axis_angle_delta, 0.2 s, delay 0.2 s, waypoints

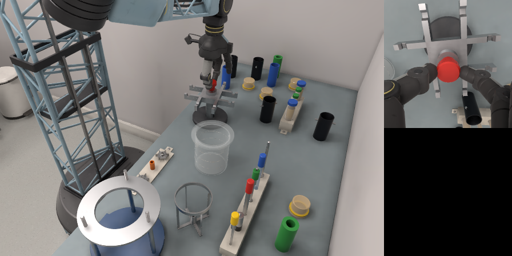R 499 159 179, 0 0 -100, -9 100 0, 29, tips 0 -27 175, 30 103 173, 0 26 178, -30 98 175. Base. Camera 917 -676 746, -39 65 -65, 86 51 0

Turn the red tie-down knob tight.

position: 0.2 -0.1 0.2; rotation: -0.01 -0.80 0.60 0.4; gripper: 2.9; thumb: 0.0 -0.1 0.0; index: 0.0 0.0 -0.1; middle: 0.0 0.1 0.1; ring: 0.0 0.0 0.0
base: 0.0 0.0 0.0
